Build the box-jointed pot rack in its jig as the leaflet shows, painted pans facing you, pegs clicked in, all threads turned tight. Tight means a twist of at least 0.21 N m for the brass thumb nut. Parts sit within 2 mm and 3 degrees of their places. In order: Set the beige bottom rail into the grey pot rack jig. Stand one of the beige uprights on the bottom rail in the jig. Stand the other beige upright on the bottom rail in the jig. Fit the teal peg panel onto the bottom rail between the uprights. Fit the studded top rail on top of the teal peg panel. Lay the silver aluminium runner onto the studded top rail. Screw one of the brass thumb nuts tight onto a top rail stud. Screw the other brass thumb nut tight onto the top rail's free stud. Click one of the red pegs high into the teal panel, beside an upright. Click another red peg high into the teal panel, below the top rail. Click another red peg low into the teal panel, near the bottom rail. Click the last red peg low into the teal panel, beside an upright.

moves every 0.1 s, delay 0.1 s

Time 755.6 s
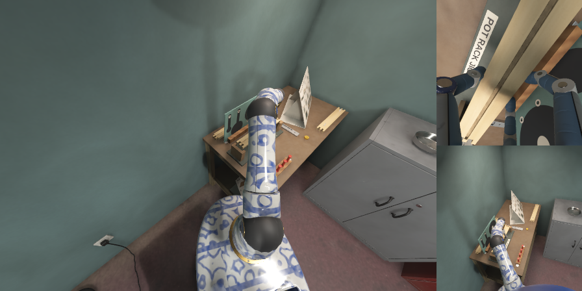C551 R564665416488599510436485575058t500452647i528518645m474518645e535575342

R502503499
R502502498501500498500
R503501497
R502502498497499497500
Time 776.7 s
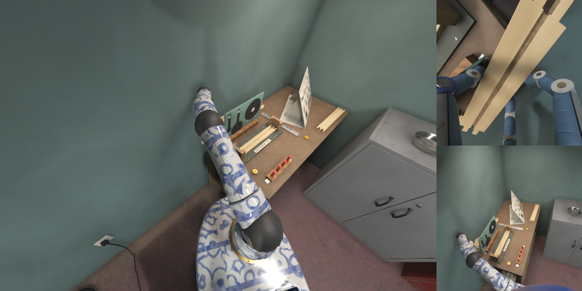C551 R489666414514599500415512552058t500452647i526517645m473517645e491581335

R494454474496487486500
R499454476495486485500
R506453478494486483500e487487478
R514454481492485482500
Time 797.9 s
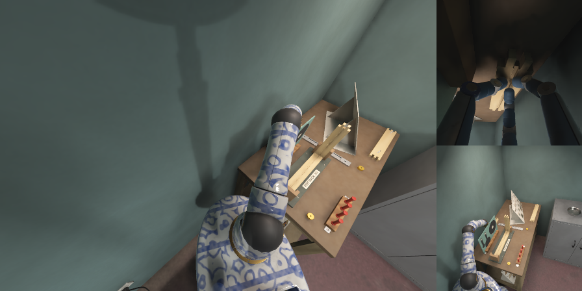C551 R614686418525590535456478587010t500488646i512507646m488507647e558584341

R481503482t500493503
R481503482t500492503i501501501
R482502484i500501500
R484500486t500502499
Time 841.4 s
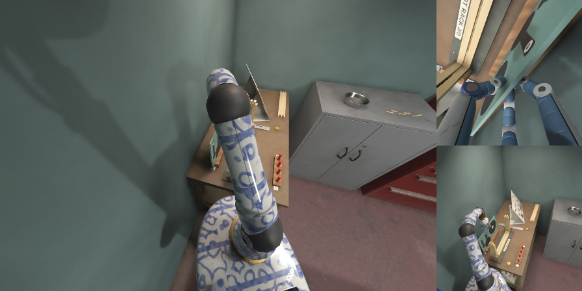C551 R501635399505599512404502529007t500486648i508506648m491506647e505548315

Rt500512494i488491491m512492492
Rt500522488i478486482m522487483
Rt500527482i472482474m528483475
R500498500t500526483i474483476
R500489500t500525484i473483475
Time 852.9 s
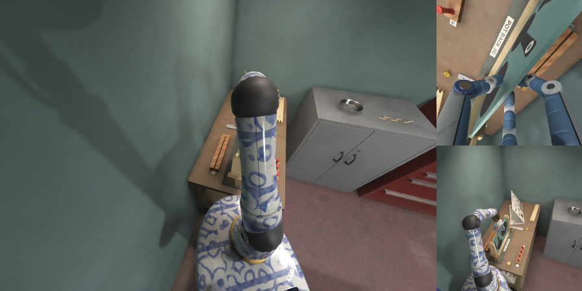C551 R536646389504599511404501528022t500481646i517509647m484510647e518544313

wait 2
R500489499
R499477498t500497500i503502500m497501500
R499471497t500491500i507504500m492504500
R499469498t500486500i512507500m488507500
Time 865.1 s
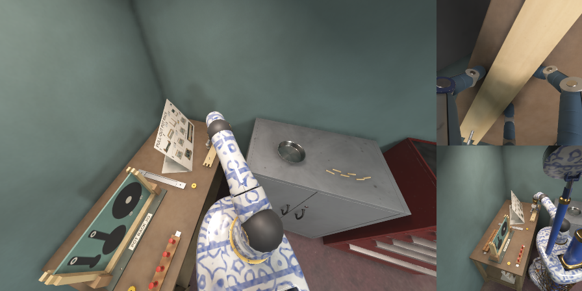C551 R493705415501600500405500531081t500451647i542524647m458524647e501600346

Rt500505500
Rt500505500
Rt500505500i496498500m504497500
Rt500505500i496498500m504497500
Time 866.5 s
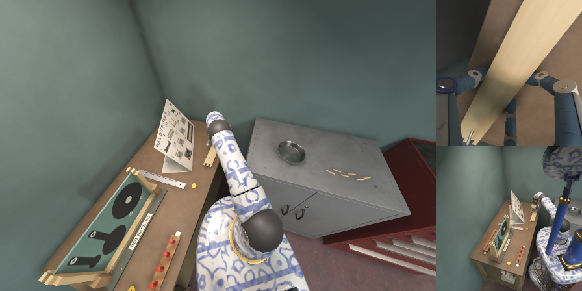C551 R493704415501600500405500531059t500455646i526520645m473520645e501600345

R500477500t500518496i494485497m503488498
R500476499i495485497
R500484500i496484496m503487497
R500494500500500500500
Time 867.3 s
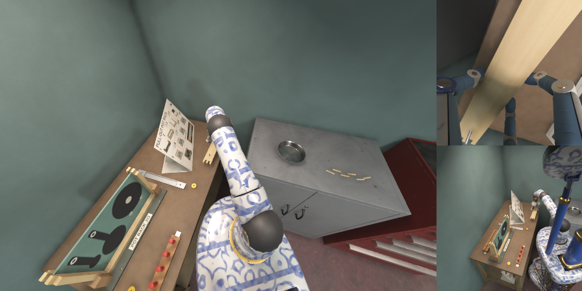C551 R492695415500600501405500531058t500453646i526518645m473518645e501592344

R486486475e485471484
R480481466i498485497m499487498e483463477
R478479461500500500500e483462474
R477478459e485463471
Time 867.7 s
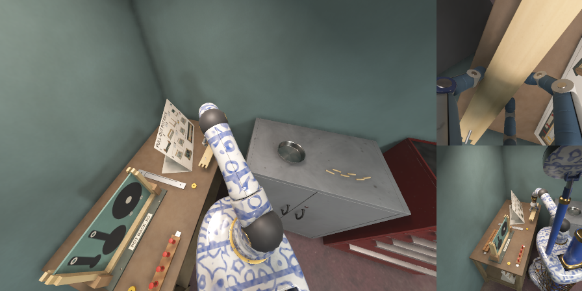C551 R486689403500600501405500532058t500453646i526518645m473518645e496582337

R477477458e487466470
R477477459e488469470
R477478459e490472469
R476478458499500500500e492474468
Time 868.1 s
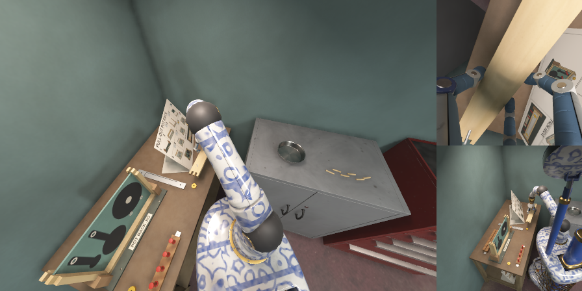C551 R477680388500600502405499532058t500452646i526518645m472517645e490566324

R476477459e494475467
R477477459e495477467
R477478459
R476478459
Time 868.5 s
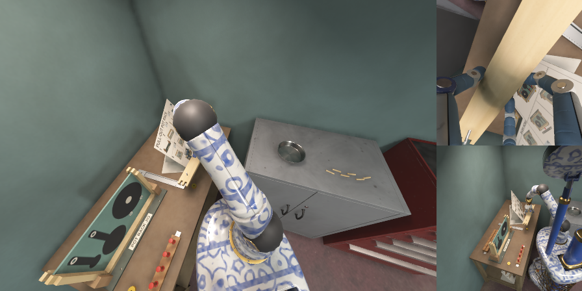C551 R465669367500600502405499532058t500452646i526518645m472517645e487554309

R476478459500501500500
R477478459
R477478459
R477479459
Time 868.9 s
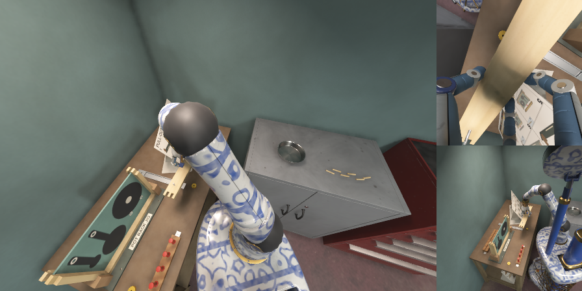C551 R455660349499600502406498533058t500452646i526518645m472517645e488546295

R476479459
R475479460
R474480460
R474481460
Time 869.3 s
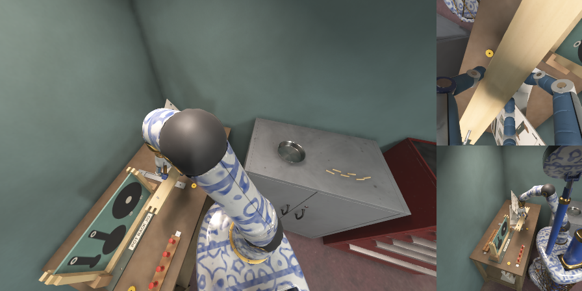C551 R444650330499600502406498533058t500452646i526518645m472517645e491540283

R473481461
R472482461e499498482
R471483461499499501500e497500483
R470484461
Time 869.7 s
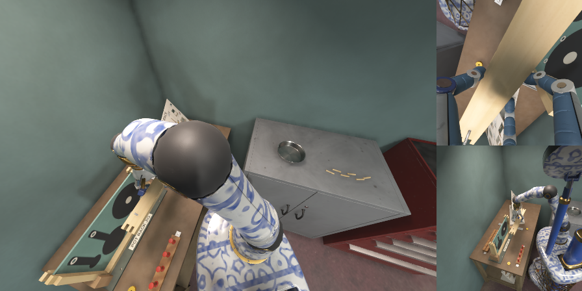C551 R431642313499600502405498533058t500452646i526518645m472517645e492539275

R470484462499499501500
R469484462
R469484462498499500500
R469485463498498500500
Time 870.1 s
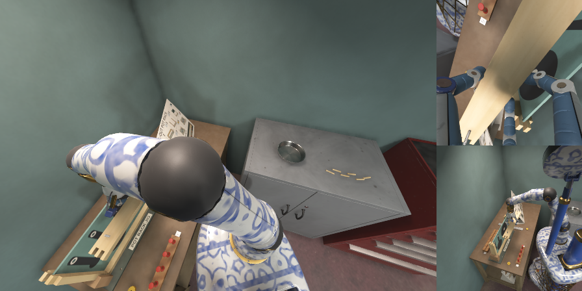C551 R417635295498600501405498531058t500452646i526518645m472517645e489539269

R469486464499498501500
R474488468m499489499
R480490475499499501500
R489494487
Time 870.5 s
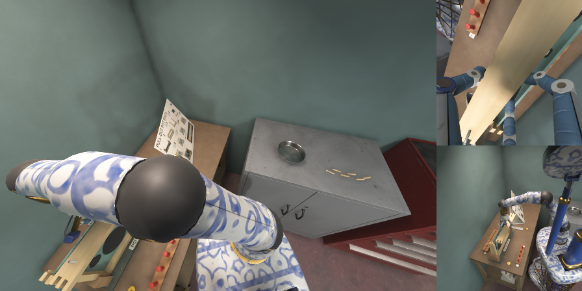C551 R405630280498600500404498529058t500452646i526518645m472517645e484543264

R497498496
hold
hold
R491499504
R480499508499500500500
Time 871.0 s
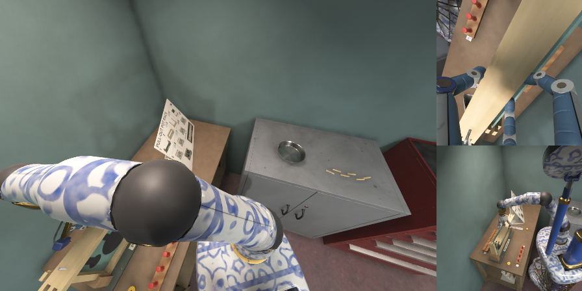C551 R403629278497600499404498529059t500452646i526518645m472517646e482544263

R474500509499500501500
R473501510499500501500
R477502508
R483505506
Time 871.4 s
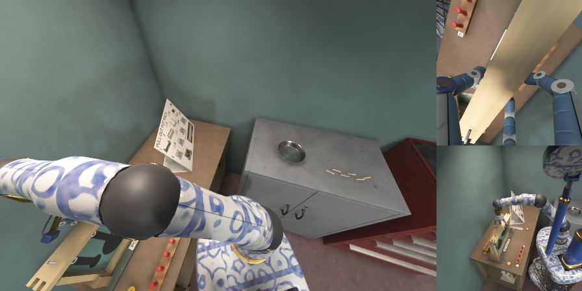C551 R393629281497600498404498529059t500452646i526518645m472517646e473551266

R492506503500500501500e492508498
R498506501e497503497
R499504501
R497503502
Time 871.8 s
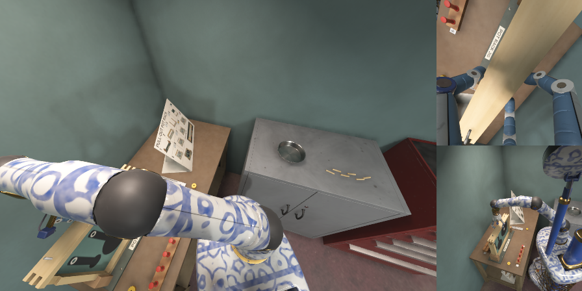C551 R388632283496600497404497529059t500452646i526518645m472517646e469555267

R499503503
R503503503
R503504502501500500500
R502504500503500499500
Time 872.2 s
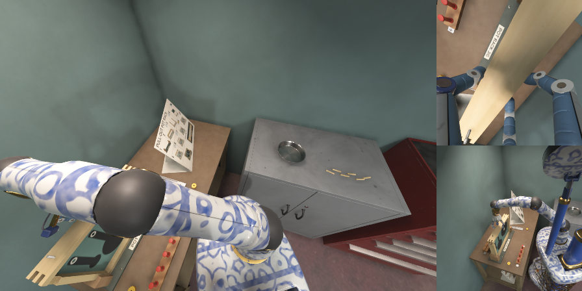C551 R388634284496600497404497529059t500452646i526518645m472517646e468556267

R500504499503500499500
R498503500
R499502500501500500500
R501502499
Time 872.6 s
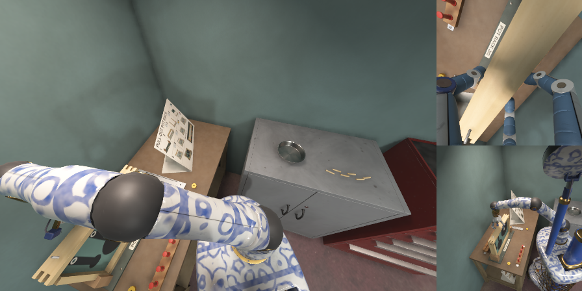C551 R388636284497600501404497529059t500452646i526518645m472517646e468556266

R501501499
hold
hold
R501501501
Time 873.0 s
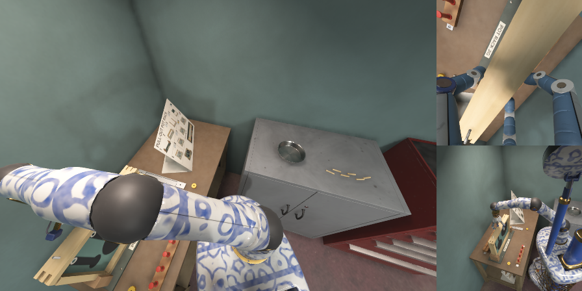C551 R388637284497600501404497529059t500452646i526518645m472517646e468556265

R501503501
R500504502
R500504501
R500503500
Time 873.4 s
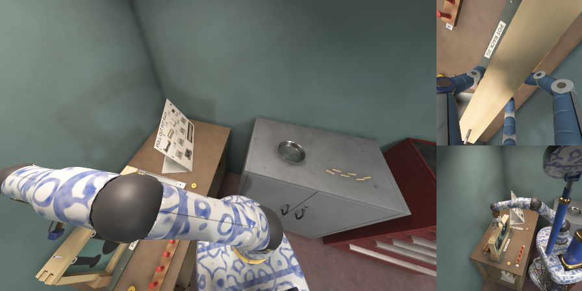C551 R388638284497600501404497529058t500452646i526518645m472517646e467557266

R500503498
R499504497
R498503496
R498503496
R500501497
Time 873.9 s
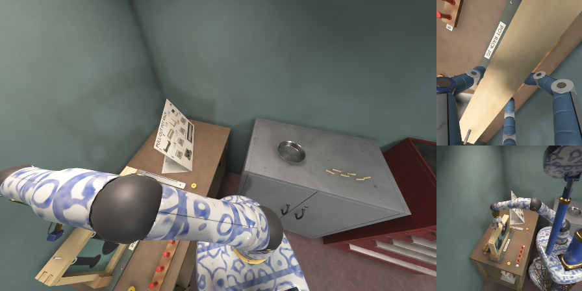C551 R387639283497600501404497529058t500452646i525518645m472517646e467557265

R501501499
R500501501
R500501502
R501501502
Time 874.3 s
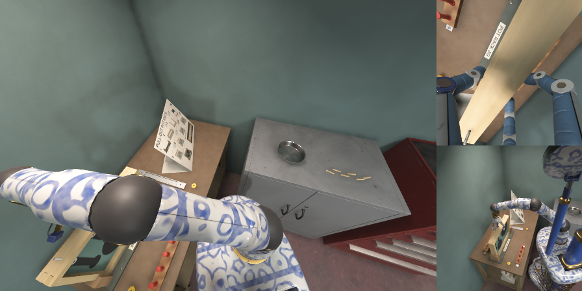C551 R388639283497600501404497529058t500452646i525518645m472517646e467557265

R501500501
R500500501t500516498i497493499m501495499
Rt500506500i500496500m500497500
R500500501t500499500i501500500m499500500
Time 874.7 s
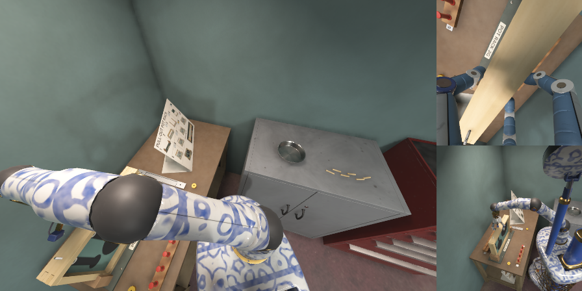C551 R388639283497600501404497529059t500452646i526518645m472517646e467557265

Rt500498500m498500500
Rt500498500i502500500m497500500
Rt500498500i502501500m497501500
Rt500495500i508503500m493503500
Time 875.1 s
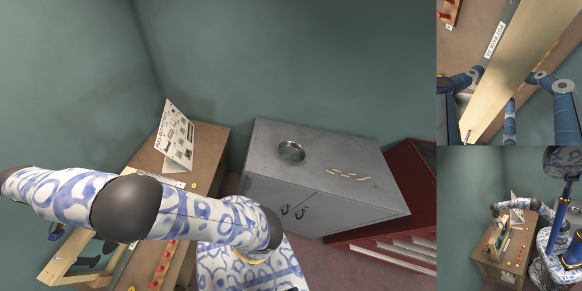C551 R388639284497600501404497529063t500449647i527519646m470518646e467557265

Rt500490500i519508501m484508501
Rt500492500i518508501m485508501
Rt500497500m489506500
Rt500502500i505502500
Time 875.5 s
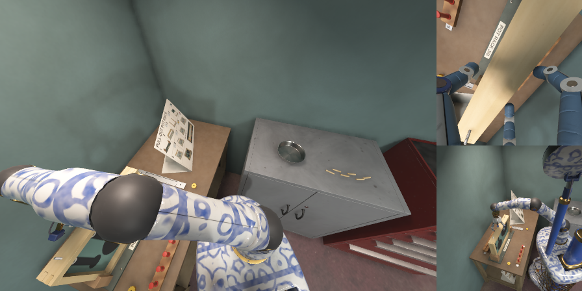C551 R388639284497600501404497529089t500440647i542525647m458525647e467557265

Rt500504500
Rt500504500i501500500
Rt500503500
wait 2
R503487501500499500500t500505500i496497500m505497500
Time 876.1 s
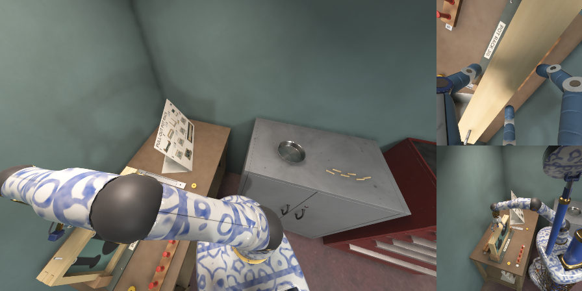C551 R388639284497600501404497529094t500445647i547527647m453528646e467557265

R508475503500497500500t500510500
R522475511500492500500
R535483520500486501500t500504500i496498500m504497500
R542488525500483502500t500502500i496498500m504497500
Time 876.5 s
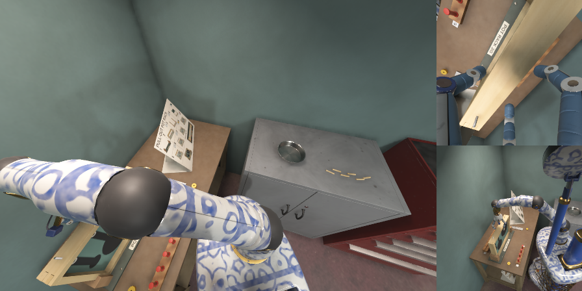C551 R392631286497600501403496523082t500453647i544525647m457525646e473552267

R545491527500481502500t500502500i498499500m502498500
R545497529500480501500t500508499i492496499m508496499
R543503531500480501500t500502500i498499500m502499500
R540511533500480502500t500498500m500500501e523489510
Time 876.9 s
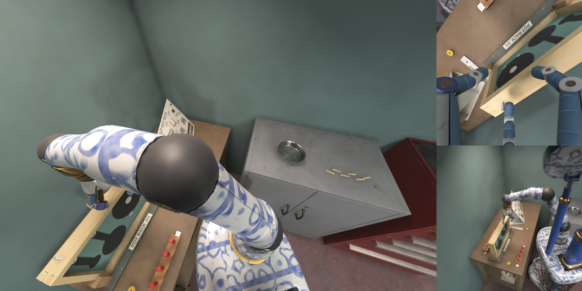C551 R411627298493600500400493494073t500457646i539523647m461522646e489540272

R536518534499479502500
R531526534499480502500m498501500
R525532534500481502500
R519537533500481502500
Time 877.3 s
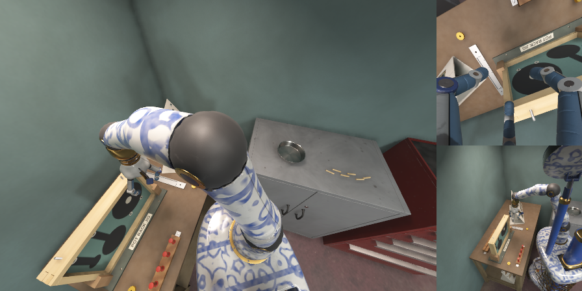C551 R427635313490599496407489464073t500455646i538522647m462522647e497537278

R513540532500480502500
R505542531501480501500
R497544528502480500500
R487544524503481499500
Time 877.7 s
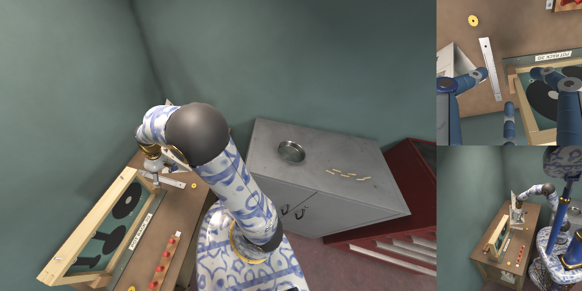C551 R433653327489599493422487438074t500455646i538522647m461523646e490542289

R479544521504481498500e466533521
R473542518504482498500e465537517
R469541515504483498500
R468541514505483498500
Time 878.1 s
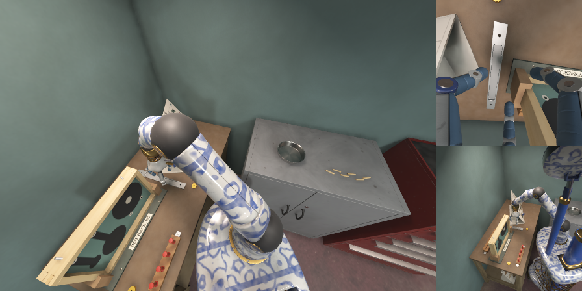C551 R426673337494600494443492418074t500455646i538522647m461523646e476557300

R468539514505483498500
R472534512504486498500
R478527509504489499500
R487514505503494500500
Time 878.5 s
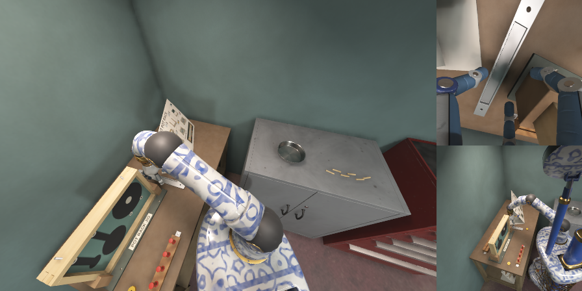C551 R413690343500600498464498407074t500455646i538522647m461523646e464577306

R495503501
hold
hold
hold
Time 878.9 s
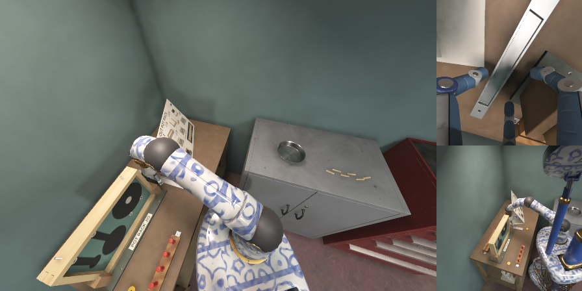C551 R410694345500600501470501405074t500455646i538522647m461523646e462581306

hold
R499499499
hold
hold
R500499500
